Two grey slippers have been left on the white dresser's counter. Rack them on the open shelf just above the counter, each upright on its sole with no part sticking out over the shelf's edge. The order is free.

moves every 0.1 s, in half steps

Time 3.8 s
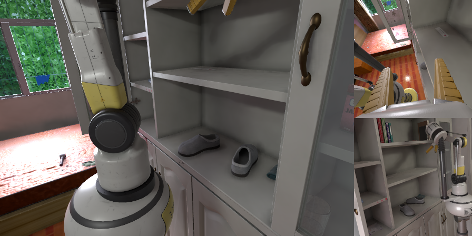C520 R524482426461562568587501549111e441463379

hold
R498508502498504500500
R496522506496508500500
R491536511494514500500
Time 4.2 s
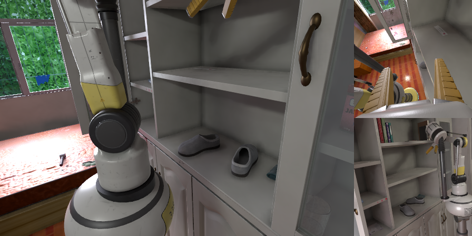C520 R524485427463563568589502546111e439463379

R489546513494518500500
R489548513494518500500
R491540511494516500500
R498528508496510500500
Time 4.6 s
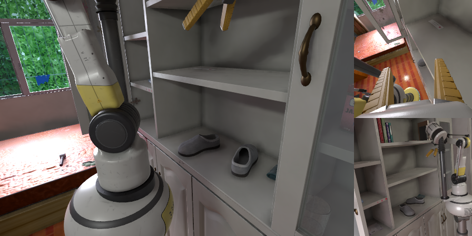C520 R522494429472566570594503535111e431465378

hold
hold
hold
hold
R498504500
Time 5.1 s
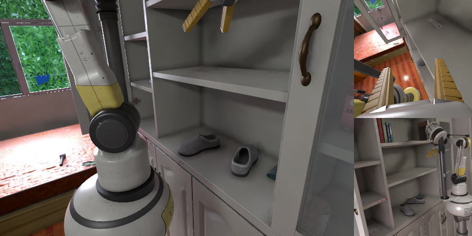C520 R522495429472566570594503534111e430465378

R500514500e498516500
R500530500e498532500
R500544500e498544500
R500554500e496546500
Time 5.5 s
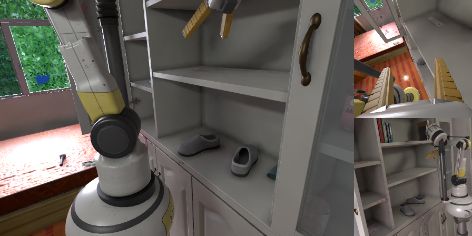C520 R522501429472566570594503534111e430471378

R500554500e498546500
R500550500e498546500
R500544500e498546500
R500546500e498546500
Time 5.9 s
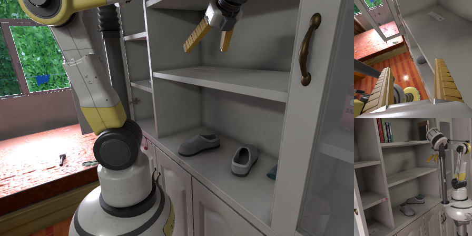C520 R522511429472566570594503534111e430480378

R500544500e498546500
R500544500e498546500
R500544500e498546500
R500542500e498546500
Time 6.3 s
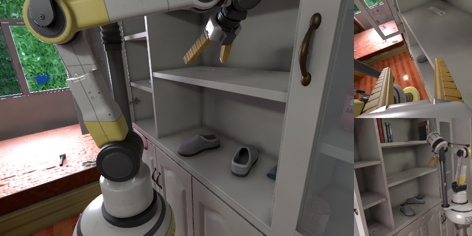C520 R522521429472566570594503534111e430490378

R500532500e500544500
R500518500e500528500
hold
R500500500
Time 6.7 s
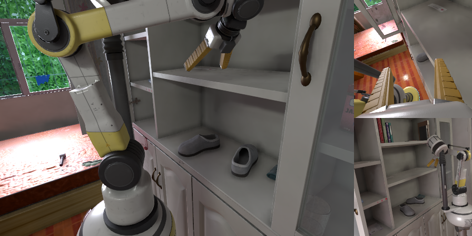C520 R522525429472566570594503534111e430496378

hold
hold
R494520498500506500500
R486540495500512500500
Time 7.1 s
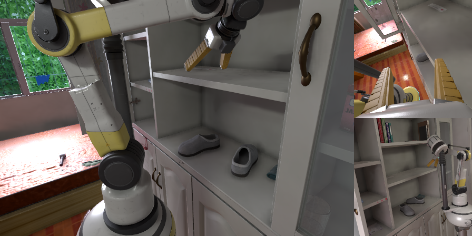C520 R522525429472566570594503534111e429496378

R476564493500518498500
R473580490502524498500
R480598495502528498500
R492608502502528498500
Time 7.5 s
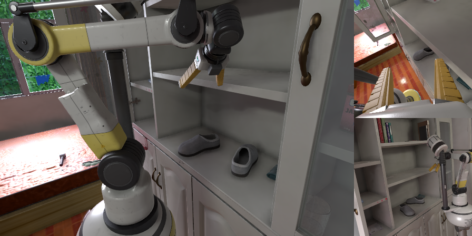C520 R517542428485565575598502517111e415500379

R507610510502526496500
R519608517502526496500
R531608524502524498500
R536604528502522498500
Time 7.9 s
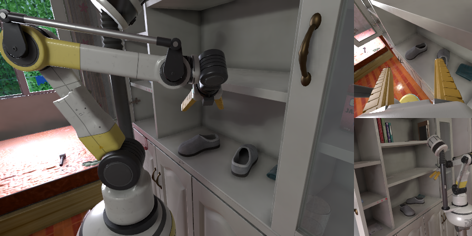C520 R520564431500563578600501500111e412502378

R544600531500522498500
R550598531500522498500
R552592533500520498500
R558590538500518498500
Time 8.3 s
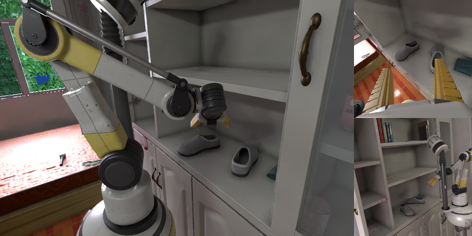C520 R529585438512561578599500485111e427496376

R562586540500518500500
R568586542500518500500
R571580544498516502500
R573574547498516502500
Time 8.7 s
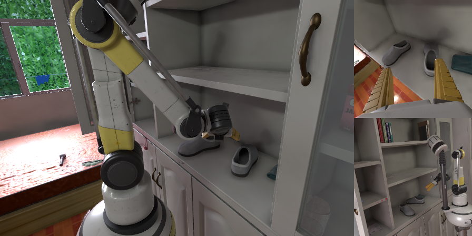C520 R542602447521560577596501474111e456492380

R575572549498516504500
R575568549498514504500
R577566551498514506500
R573562549498514506500
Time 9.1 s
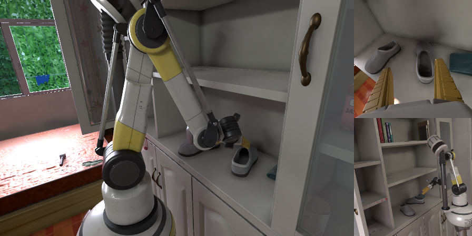C520 R558616457527561575593504464111e483498389

R565554544498514506500
R554544535500512504500
R540534527500508502500
R529526518500506502500
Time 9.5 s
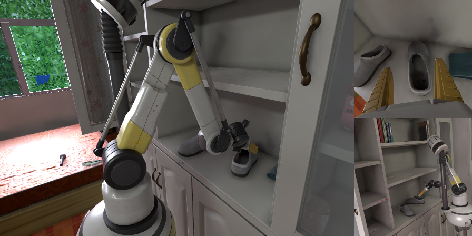C520 R570626465531562572590507456111e498505397

R517514511
hold
hold
hold
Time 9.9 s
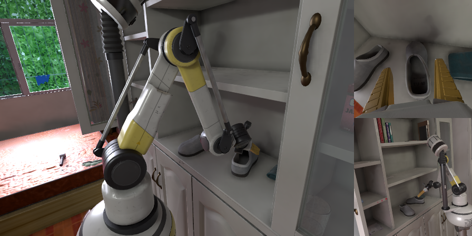C520 R572628466531562572589507455111e500507398

R505516510
R513532523
R522552537
R526560542498498500500
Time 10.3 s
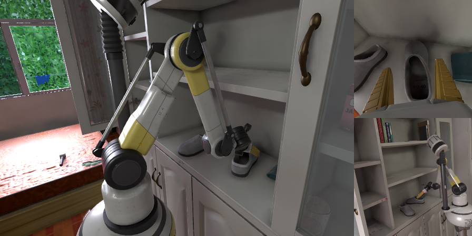C520 R573632469531562572589507455111e506512402

R524558542
R518550535500500500460
R514536527500500500460
R511526519500500500460
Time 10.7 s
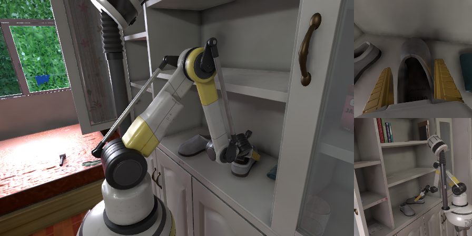C520 R578645478531562572589507456111e514521409

hold
R500504502500500500460
R498500500500500500460
R496502502500500502490
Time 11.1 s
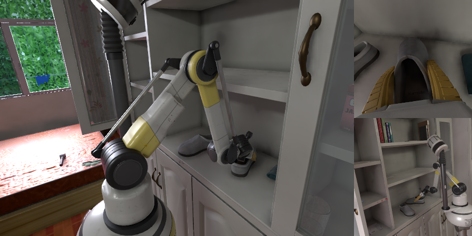C520 R579646479531562572589506455077e515523410

R498502502500500502490
R498502502500498502490
R498500502500498502490
R498500502500500500490
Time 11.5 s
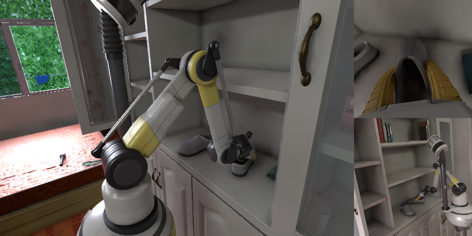C520 R579646479531563572589507455071e515522410

R500500502500500500490
R500500502500500500490
R500500500500500502490
R500500500500498502490
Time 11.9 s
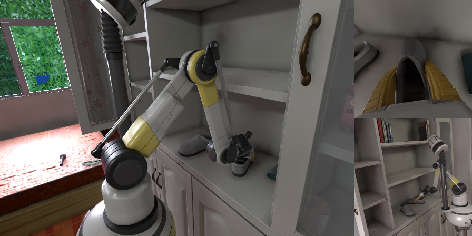C520 R579646479531563571589506455064e515522410

R500502500500498500490
R500500500502500500490
R500500500500500500490
R502500500500500500490
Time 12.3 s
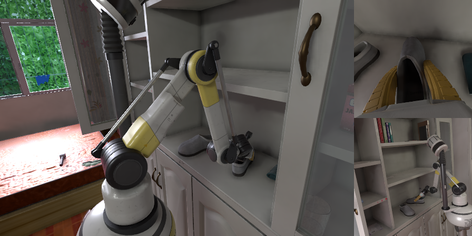C520 R579646479531563571589507455059e515522410

R500500500500500500490
R500498500500500500490
R496486498500500500490
R492472496500500500490
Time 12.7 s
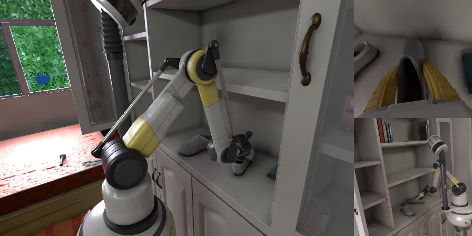C520 R579646479531563571589507455054e514522410

R479450487500500500490
R465430478500498498490
R450420467500496496490
R438418458500494496490
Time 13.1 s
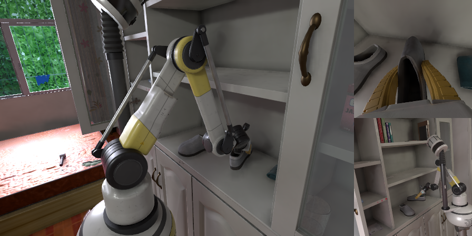C520 R574635476531563571589506456050e503511404

R429420454500492494490
R425424451502492494490
R423428449502492496490
R425434449502492496500
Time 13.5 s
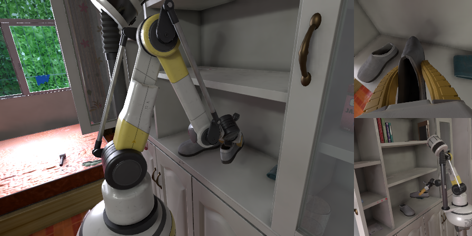C520 R558617465529563572592503461047e483498392

R431442456502492496500
R440448462502492498500
R456460471500494498490
R467468478500496498500
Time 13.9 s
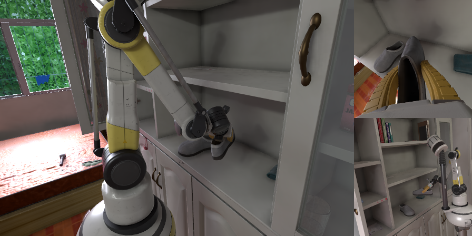C520 R545607456526562574594501466045e462493383

R483482489
R494494498
R502500500502500500500
hold
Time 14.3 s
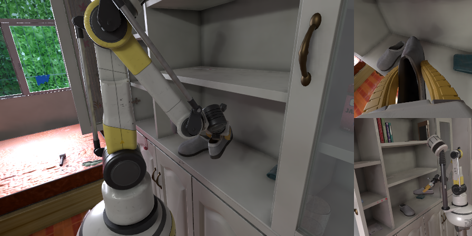C520 R543605455526562574594501467045e458492381

hold
R487488491
R473474482500498500500
R454456471500496500500
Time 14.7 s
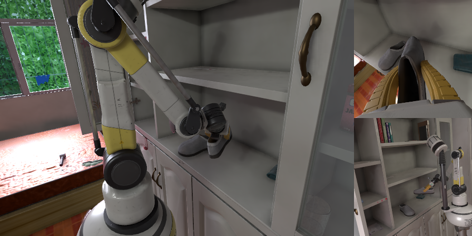C520 R541602453525562574595501467045e452492379

R442444462500494498500
R436434460500492498500
R434428460500492498500
R438426460500492500500
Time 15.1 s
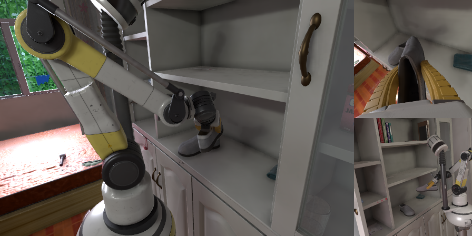C520 R530591446522563574596500472045e423498370

R438424460500492500500
R440420464500492500500
R442416466500492502500
R444410465500492502500
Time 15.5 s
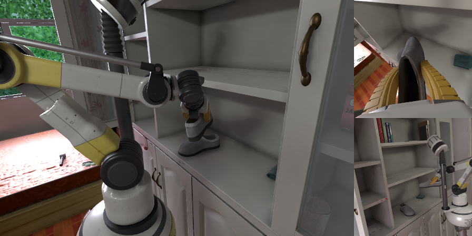C520 R516573437517565574597500477045e397512368

R446404465500492502500
R452402469500492502500
R460398473500494502500
R471392478
